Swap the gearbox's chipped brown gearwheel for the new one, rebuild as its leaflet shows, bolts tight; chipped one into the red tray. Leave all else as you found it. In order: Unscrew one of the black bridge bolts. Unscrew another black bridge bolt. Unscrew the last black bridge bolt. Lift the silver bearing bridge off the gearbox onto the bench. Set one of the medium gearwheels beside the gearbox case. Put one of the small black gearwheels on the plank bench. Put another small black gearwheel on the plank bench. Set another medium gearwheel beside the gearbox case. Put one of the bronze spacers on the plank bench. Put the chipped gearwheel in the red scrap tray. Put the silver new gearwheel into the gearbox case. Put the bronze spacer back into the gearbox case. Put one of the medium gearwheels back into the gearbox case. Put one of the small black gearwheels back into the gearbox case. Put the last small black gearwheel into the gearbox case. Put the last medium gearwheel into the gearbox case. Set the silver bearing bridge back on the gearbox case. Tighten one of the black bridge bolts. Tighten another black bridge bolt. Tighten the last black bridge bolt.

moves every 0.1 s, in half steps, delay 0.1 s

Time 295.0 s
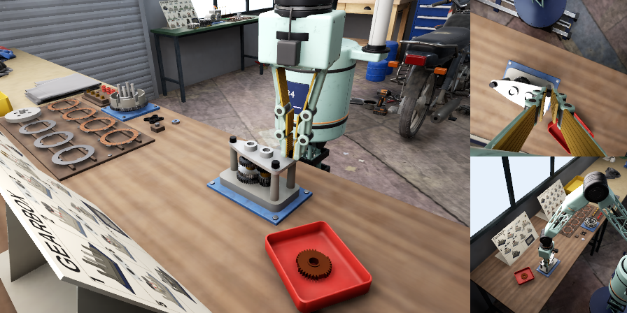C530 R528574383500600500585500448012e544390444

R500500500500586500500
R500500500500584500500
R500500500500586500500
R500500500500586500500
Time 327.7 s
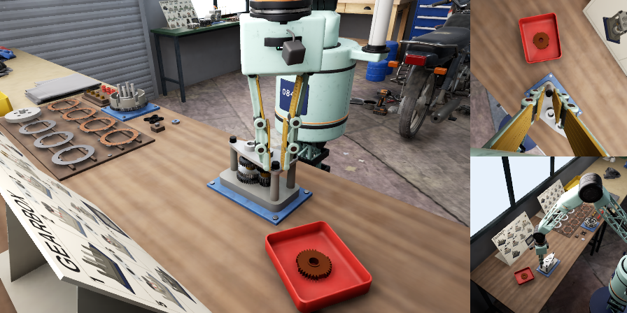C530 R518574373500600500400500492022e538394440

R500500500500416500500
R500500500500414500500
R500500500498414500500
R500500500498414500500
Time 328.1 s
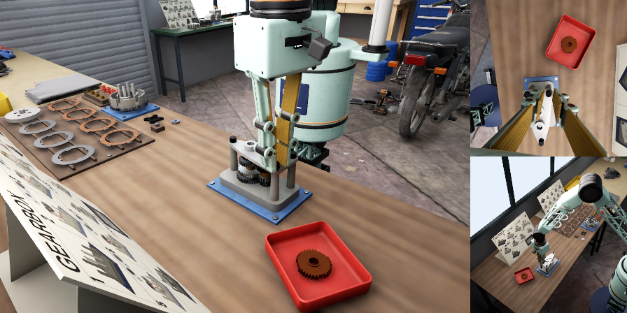C530 R518573373500600500423500436022e538394440

R500500502500414500500
R500500500500416500500
R500500500500416500500
R498500500500414500500
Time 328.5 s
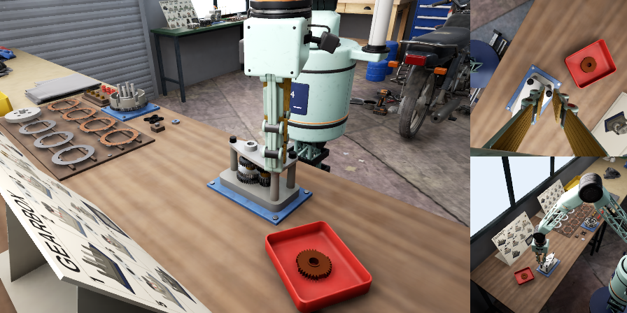C530 R518574373500600500475500403022e538394440

R500500500500414500500
R500500500500416500500
R500500500500414500500
R500500500500414500500
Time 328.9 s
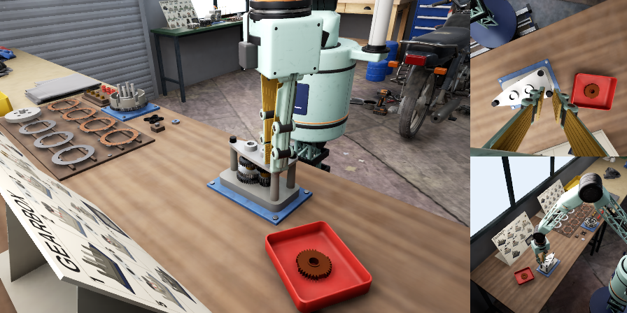C530 R518574373500600500535500406022e538394440

R500500500500414500500
R500500500498430500500
R500500500500464500500
R500500500500490500500
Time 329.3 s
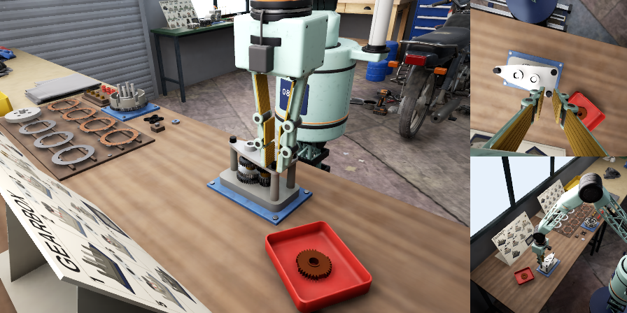C530 R518574373500600500581500442022e539394440

hold
R500500500500502500478
hold
hold
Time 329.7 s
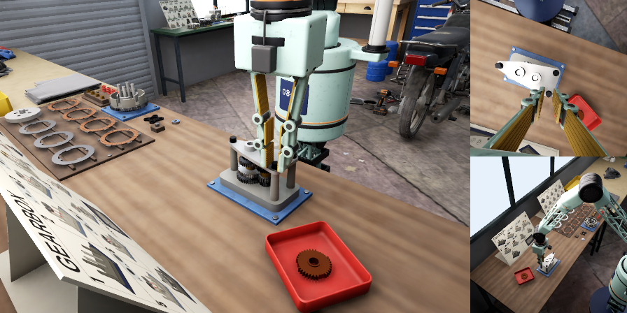C530 R518573373500600500584500446022e539394440

hold
hold
hold
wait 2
R500500500500534500500
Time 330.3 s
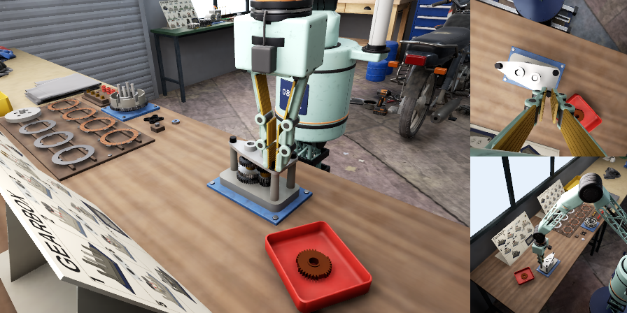C530 R518574373500600500584500445012e539394440

R500500500500568500500
R500500500500586500500
R498500500500586500500
R498500500500584500500
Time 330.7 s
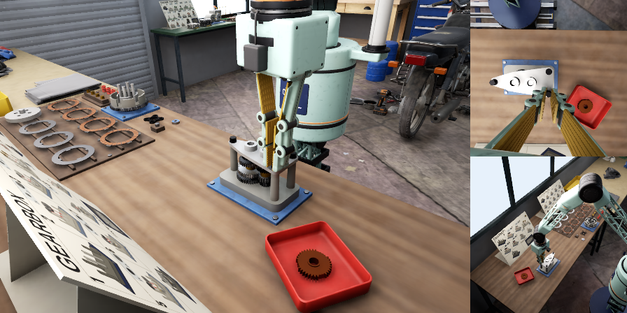C530 R518574373500600500557500418012e539394440

R500500500500584500500
R500500500500586500500
R500500500500586500500
R498500500500586500500
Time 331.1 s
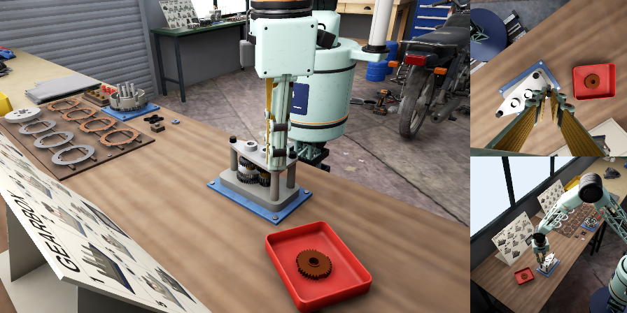C530 R518574373500600500499500400012e539394440

R498500500500586500500
R498500500500586500500
R500500500500584500500
R500500502500584500500
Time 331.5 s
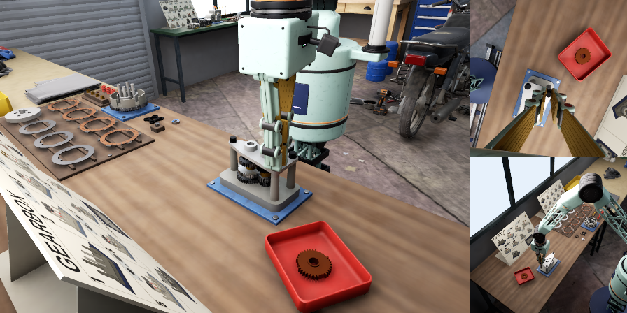C530 R518574373500600500440500420012e539394440

R500500502500586500500
R498500502500586500500
R498500502502586500500
R498500502502586500500
